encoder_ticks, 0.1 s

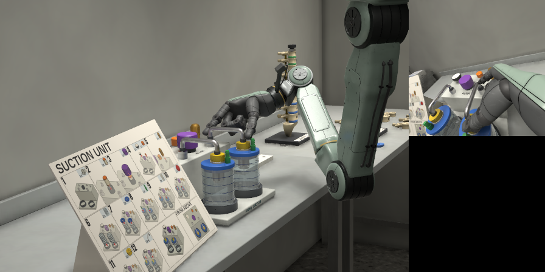R joints 51 10 125 69 -107 21, 477 -117 182, 15 82 -55, 98 -19 -1, 74, tips 18 -6 148, 20 122 150, 8 54 76, -13 51 68. Torso joints 558. Base. Camera -106 1564 568, 35 -91 -22, -93 -35 -4
2623,2164,3470,2833,829,2291,74,18,-6,148,20,122,150,8,54,76,-13,51,68,558,0,0,2048

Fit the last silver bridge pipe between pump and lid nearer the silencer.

2623,2166,3469,2833,829,2292,76,18,-8,148,20,125,149,8,53,77,-13,50,68,558,0,0,2048
